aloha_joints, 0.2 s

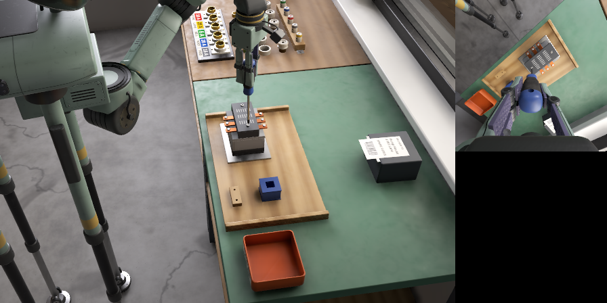R joints -44 117 53 102 52 115 -29, 569 -109 281, 0 -1 -100, 74 67 0, 31. Torso joints 600. Base. Camera 219 -1094 1012, 20 69 -69, 96 -30 -1
[-0.760, 2.044, 0.919, 1.784, 0.903, 2.010, -0.510, 0.26, 0.600, 0.000, 0.000, 0.000]

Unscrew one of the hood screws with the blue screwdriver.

[-0.753, 2.031, 0.909, 1.789, 0.905, 2.022, 0.025, 0.18, 0.600, 0.000, 0.000, 0.000]
